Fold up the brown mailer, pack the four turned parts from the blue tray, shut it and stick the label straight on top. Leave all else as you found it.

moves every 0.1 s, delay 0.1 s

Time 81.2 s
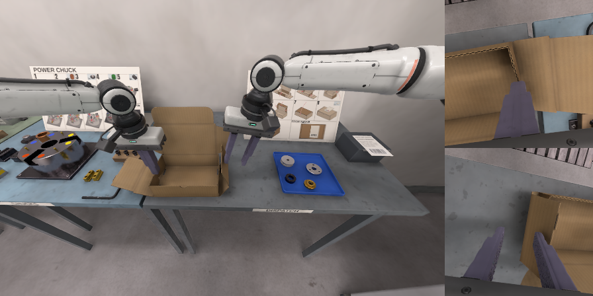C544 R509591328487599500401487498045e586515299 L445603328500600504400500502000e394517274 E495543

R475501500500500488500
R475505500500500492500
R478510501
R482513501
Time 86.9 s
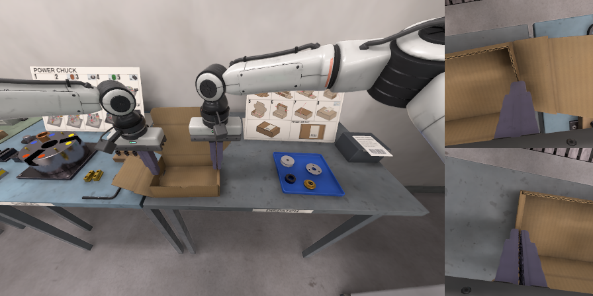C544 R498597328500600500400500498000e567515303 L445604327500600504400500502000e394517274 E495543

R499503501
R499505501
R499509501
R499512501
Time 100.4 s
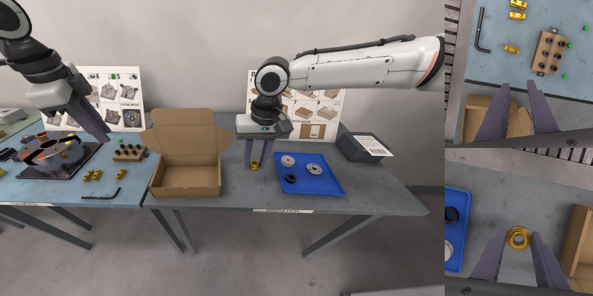C544 R520593325501600499400501497037e585512298 L418569332499599517463484592026e381512256 E495543

R439500505e445503513
R439500506501499501500e443506509
R439500506e442508504
R440501507e441509499
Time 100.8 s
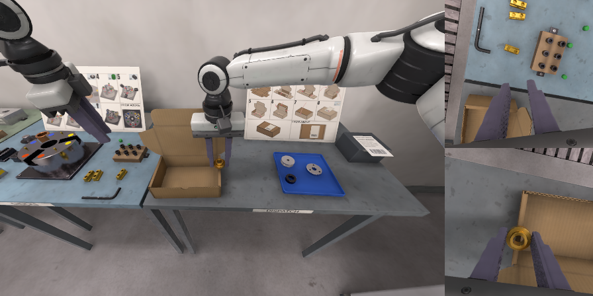C544 R496593327501600499400501497037e565514302 L418569332499599517463484592026e381512256 E495543

R443505506
R459524505
R478544504
R492544503
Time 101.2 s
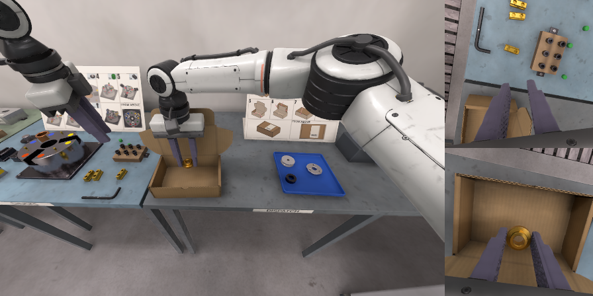C544 R473598329501600499400501497037e541521301 L418569332499599517463484592026e382512256 E495543

R499534502e495516502
R501521501
R501511501500500500510
R501505501500500500509
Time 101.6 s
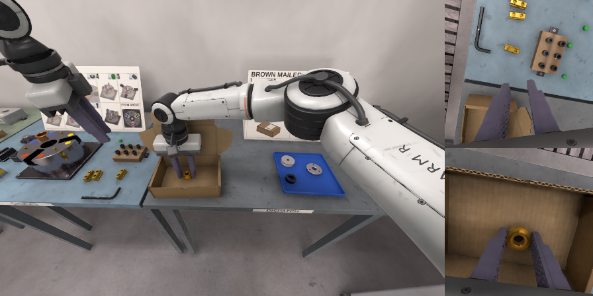C544 R470614330500600500400500497037e537529301 L418569332499599517463484592026e381512256 E495543

hold
hold
hold
hold
R500474500
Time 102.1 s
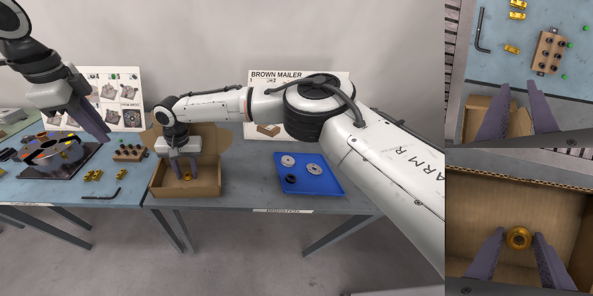C544 R470615330500600500400500497046e537530301 L418569332499599517463484592026e381512256 E495543

R503450500
R515448500e517469499
R529460500e529472501
R544478501e542480504
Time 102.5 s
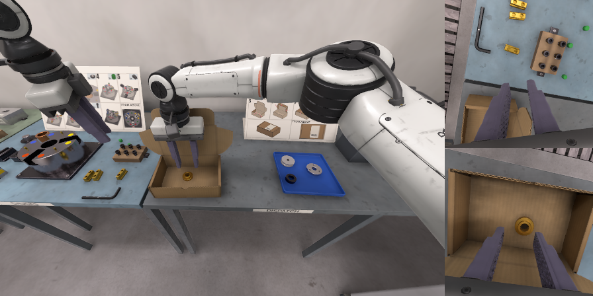C544 R475596330500600501400500497046e542521301 L418569332499599517463484592026e382512256 E495543

R554493501e553488504
R559500501e556493501
R560501501499500499523e554496497
R559501500e552497493
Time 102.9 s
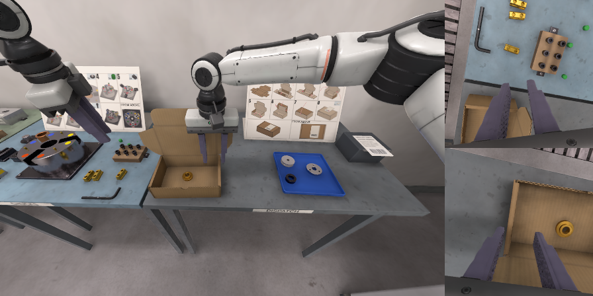C544 R502593331500600501400500497046e571513301 L418569332499599517463484592026e381512256 E495543

R559500501e551498489
R559501503e549501486
R559502504e546504484
R559501506e543505482
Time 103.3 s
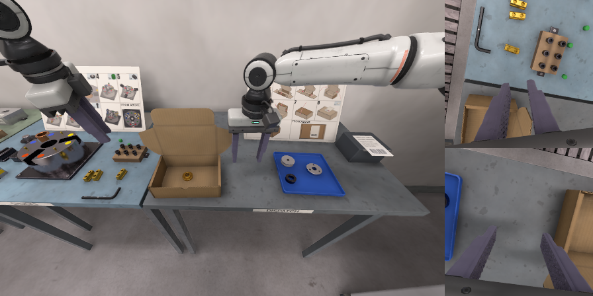C544 R528593332500600500400500496069e593514295 L418569332499599517463484592026e381512256 E495543

R558501507e540506480
R558502507e537508479
R558502507e534509478
R559502507e531508477
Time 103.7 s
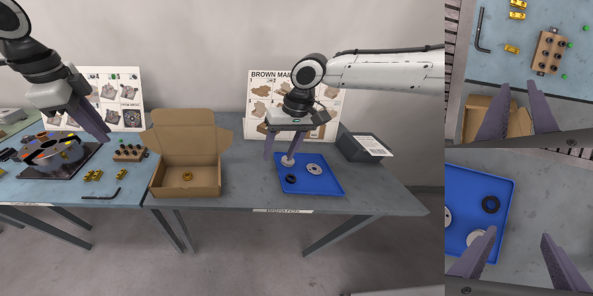C544 R555594335500600500400500496069e611517285 L418569332499599517463484592026e381512256 E495543

R559503507e528509477
R557507507e524510478
R554512505e520512481
R543514503e515511485
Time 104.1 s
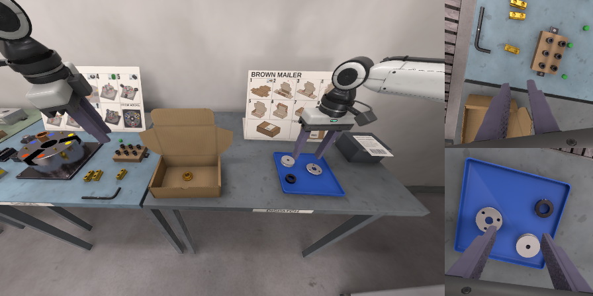C544 R580597338500600500400500496069e622522276 L418569332499599517463484592026e381512256 E495543

R529514501e509508491
R514509501e504504496
hold
hold
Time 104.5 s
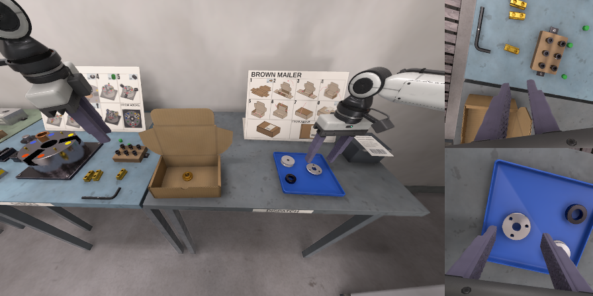C544 R588601338500600500400500497069e625525273 L418569332499599517463484592026e381512256 E495543

hold
hold
R502511499
R504523498
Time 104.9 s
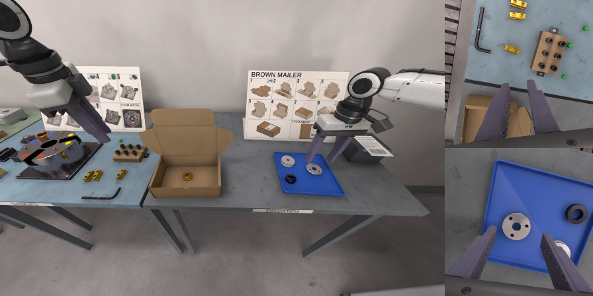C544 R588601338500600500400500496069e624525273 L418569332499599517463484592026e381512256 E495543

R503528498
R502526499
R501519499
R500510500
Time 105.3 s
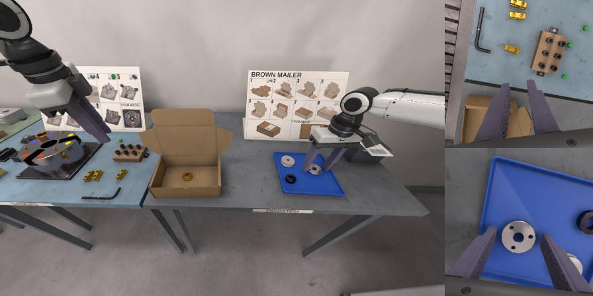C544 R589614337500600500400500496069e625529274 L418569332499599517463484592026e381512256 E495543

R500504500
hold
hold
R500499500500500500468
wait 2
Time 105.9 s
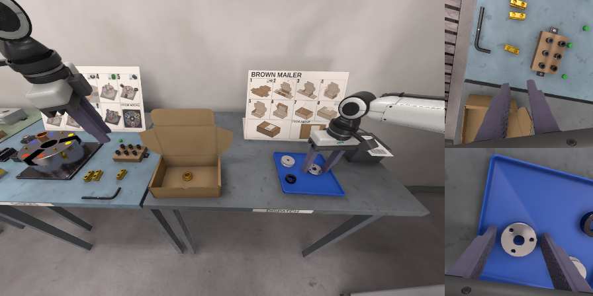C544 R589615337500600500400500496069e625529274 L418569332499599517463484592026e381512256 E495543

hold
hold
hold
hold
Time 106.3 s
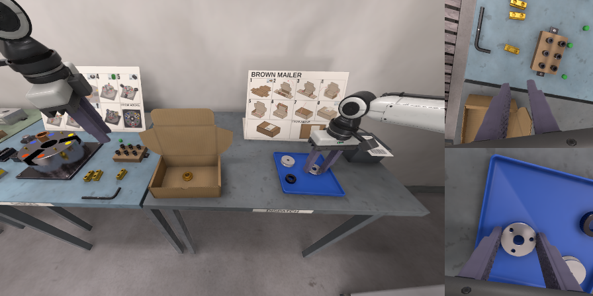C544 R589614337500600500400500496053e625529274 L418569332499599517463484592026e381512256 E495543

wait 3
R500475500e501490496
R497451500e501483494
R484449498e497483499
R469462495500500500500e491484507
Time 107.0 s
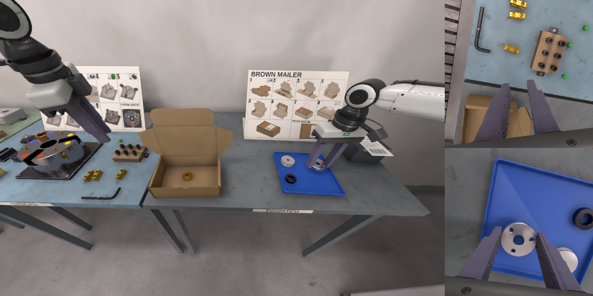C544 R588601337500600500400500497053e625524273 L418569332499599517463484592026e381512256 E495543

R454479494e485486514
R445493493e480489520
R442499493e476490523
R442500492e473491524
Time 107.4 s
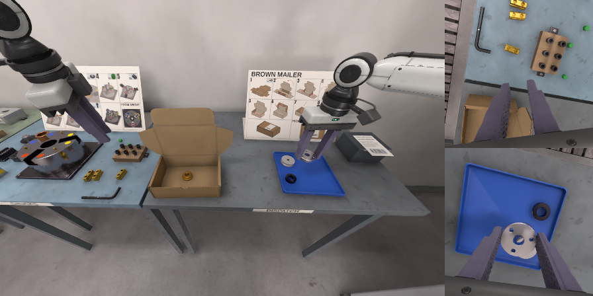C544 R567593334501600500400501497053e616518281 L418569332499599517463484592026e381512256 E495543

R442500492e470491523
R442500492e467492523
R442499492e463493523
R442499492e460493521
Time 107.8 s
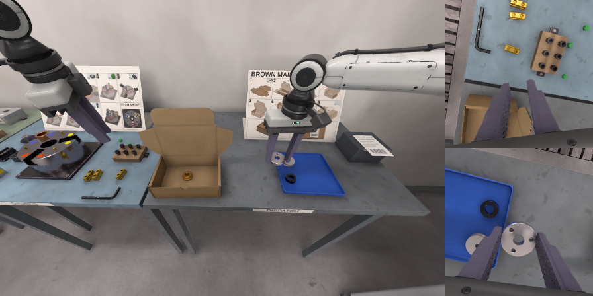C544 R541593330501600500400501497053e601514292 L418569332499599517463484592026e381512256 E495543

R442499493e457495519
R442500492e455496517
R442499492e453497514
R442499492e452499511
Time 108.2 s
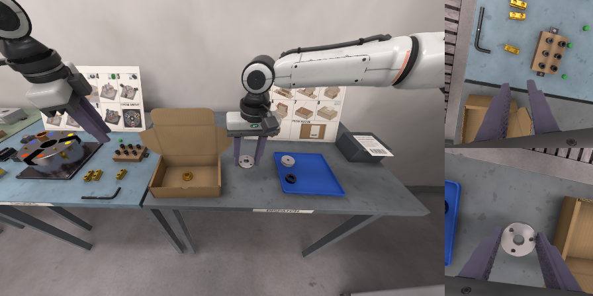C544 R515593327501600500400501497053e580513299 L418569332499599517463484592026e381512256 E495543

R443499492e450501508
R443499493e449504505
R442500493e448505501
R442500492e446505497
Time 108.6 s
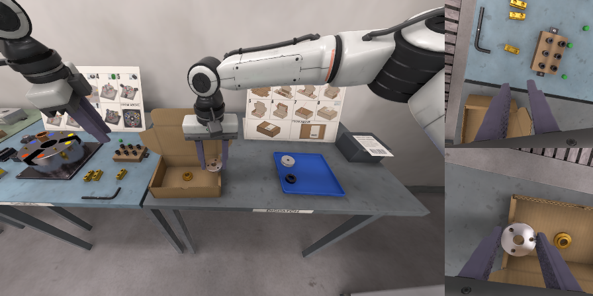C544 R489593323501600500400501497053e556514301 L418569332499599517463484592026e381512256 E495543

R443501492e446508493
R446506493e448513490
R462526496e463520493
R480543498e480525498
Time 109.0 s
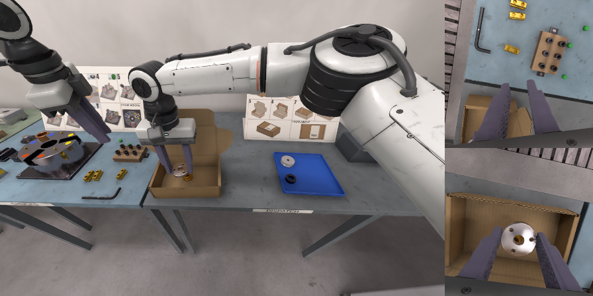C544 R464596320501600499400501497053e534520298 L418569332499599517463484592026e382512256 E495543

R493542500e492524502
R499532501e498516502
R501520501
R501511501500500500510
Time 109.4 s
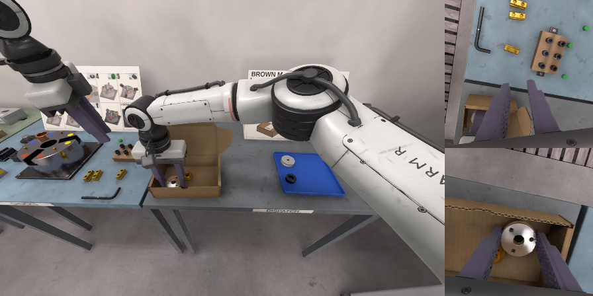C544 R461612319500600500400500497053e531527298 L418569332499599517463484592026e381512256 E495543

R501505501500500500509
hold
hold
hold
hold
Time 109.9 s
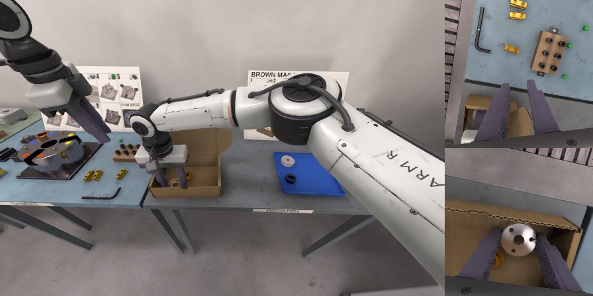C544 R461615320500600500400500496053e531529298 L418569332499599517463484592026e381512256 E495543

hold
hold
hold
hold
R500475500
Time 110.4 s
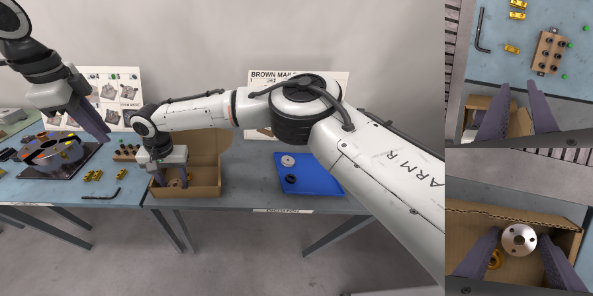C544 R461615320500600500400500496062e531529299 L418569332499599517463484592026e381512256 E495543

R502451500
R513448501e516470500
R527460501e528471503
R543478503e542479507
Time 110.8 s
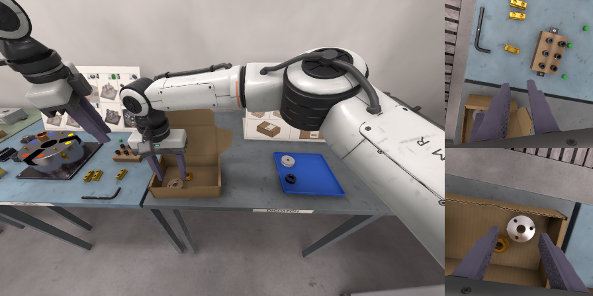C544 R464599320500600500400500496062e535520298 L418569332499599517463484592026e382512256 E495543

R553494504499499500489e552487508
R558501504499492500500
R558502504500484499500
R558502504500481499500
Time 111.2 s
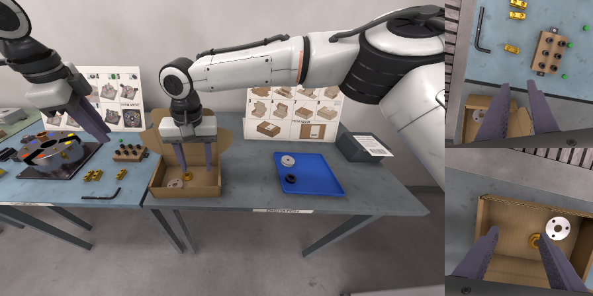C544 R489593322499600500401499488051e564513302 L418569332499599517463484592026e381512256 E495543

R558501504499481499500e553502495
R558501504499481499500e551500490
R558501505500480499500
R558502504500481499500
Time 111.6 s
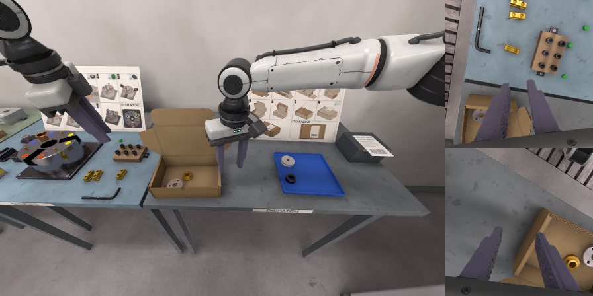C544 R515594324499600500409500459051e588515297 L418569332499599517463484592026e381512256 E495543

R558502504500481499500
R558501504500481499500e543507478
R557502504500481499500e539507476
R556506503499481499500e537512475
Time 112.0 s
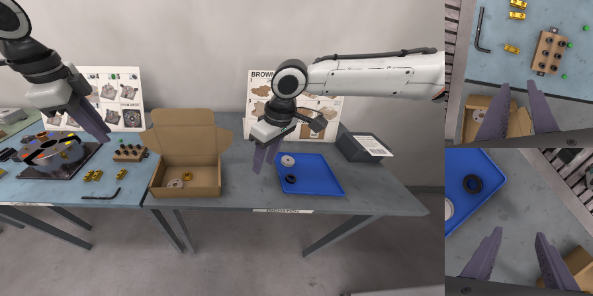C544 R538594325499600501422500437051e604518290 L418569332499599517463484592026e381512256 E495543

R553511503499480499500e532514476
R542515502500480499500e524512480
R528514501500482499500e515509487
R514508501500489499500
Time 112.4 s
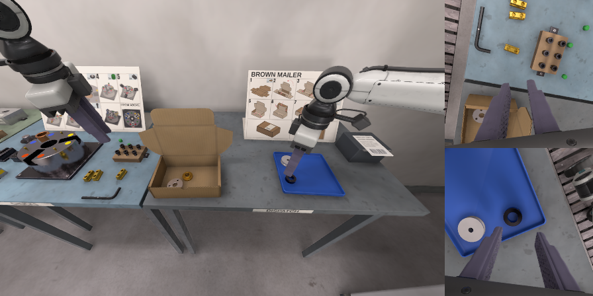C544 R562599326500600500448500415051e620524279 L418569332499599517463484592026e381512256 E495543

hold
hold
hold
R499512500
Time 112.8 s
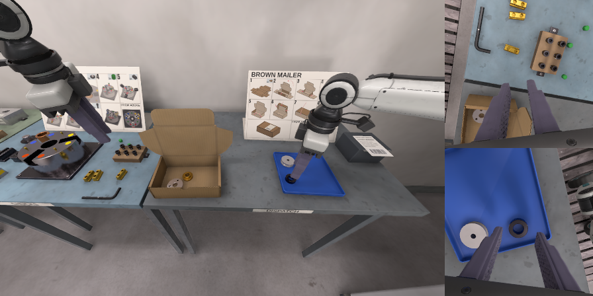C544 R564601327500600500453500412051e620525278 L418569332499599517463484592026e381512256 E495543

R499524501
R500528500
R500526500
R500518500
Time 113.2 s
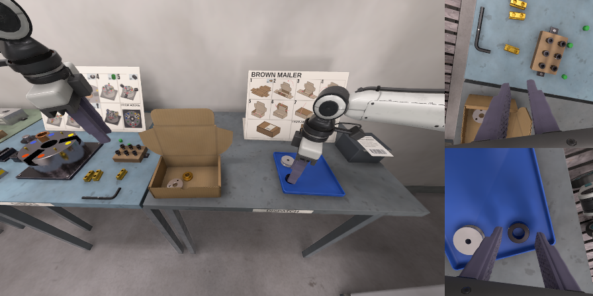C544 R564611327500600500453500412051e620529280 L418569332499599517463484592026e381512256 E495543

R500509500
R500504500
R500501500
hold
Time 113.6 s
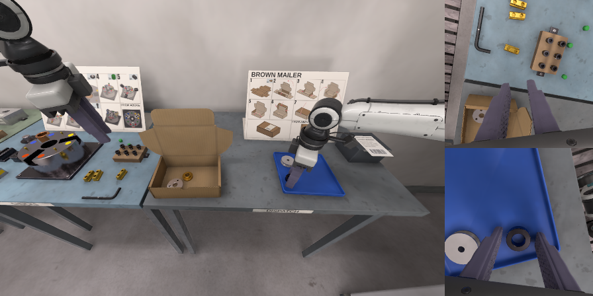C544 R564615327500600500453500412051e620530280 L418569332499599517463484592026e381512256 E495543

R500499500500500500467
hold
hold
hold
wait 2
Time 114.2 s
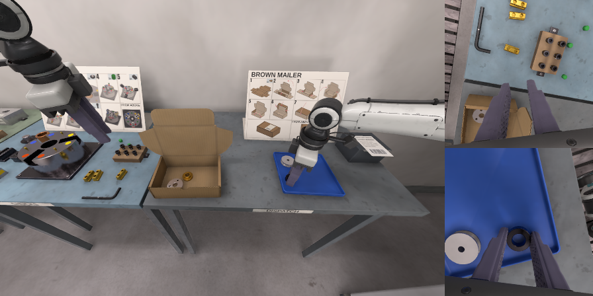C544 R564615327500600500453500412035e620530280 L418569332499599517463484592026e381512256 E495543

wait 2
R500475500500501500500e501487496
R497451501500505500500
R484450501500515500500
R469463501500525500500
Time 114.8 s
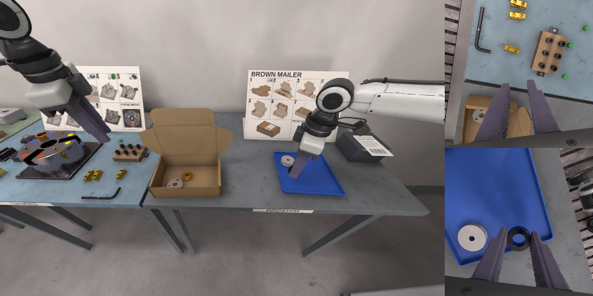C544 R561598327500600500443500418035e619523280 L418568332499599517463484592026e381512256 E495543

R454480503500529500500
R444493503500529500500e460485529
R441499503500530500500e456487528
R441500503500530501500e454490525
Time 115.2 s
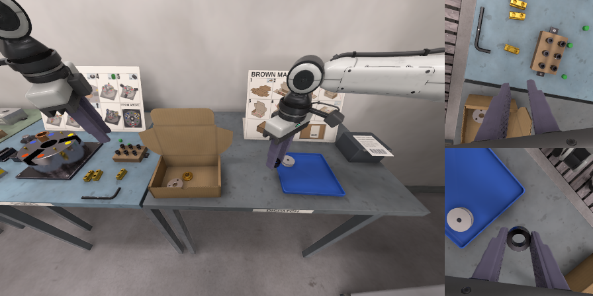C544 R538593328501600500413501451035e602517291 L418569332499599517463484592026e382512256 E495543

R441500503500530501500e453492521
R442500503501529501500e450494518
R441500503501523501500e449497515
R441500503500515501500e448499511
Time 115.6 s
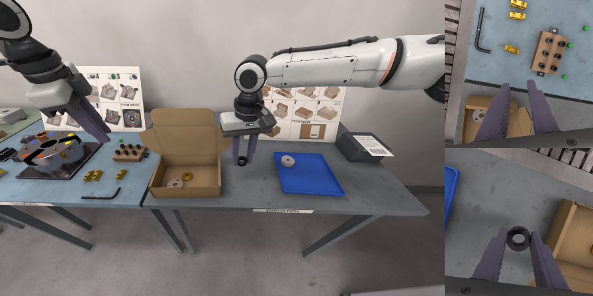C544 R511593329501600500400501490035e579514300 L418569332499599517463484592026e381512256 E495543

R442502503500507501500
R446507503
R462526502
R480543502
